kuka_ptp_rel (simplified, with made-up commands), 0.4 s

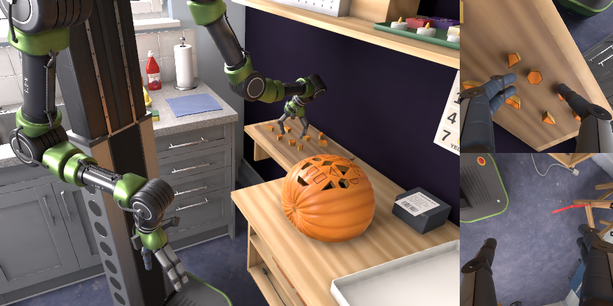R joints -7 -31 117 5 -107 16, 258 -203 67, 30 -6 -95, 94 -14 31, 126, tips 0 -75 146, 12 74 147, -12 74 147. L joints 66 22 61 -33 -107 -56, 215 672 70, 0 0 -100, -97 -23 0, 65, tips 0 42 145, 12 -40 147, -12 -40 147. Torso joints 815. Base. Camera 728 -598 778, -48 71 -52, 84 55 -1

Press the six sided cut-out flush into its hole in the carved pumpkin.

L: PTP_REL {A1 -0.09, A2 1.10, A3 -5.49, A4 0.66, A5 3.66, A6 2.50}
L: GRIP(54.0)
L: SET_thumb({thumb_x 0.0, thumb_y -4.8, thumb_z 0.0})
L: SET_index({index_x 0.0, index_y 5.3, index_z 0.0})
L: SET_middle({middle_x 0.0, middle_y 5.3, middle_z 0.0})
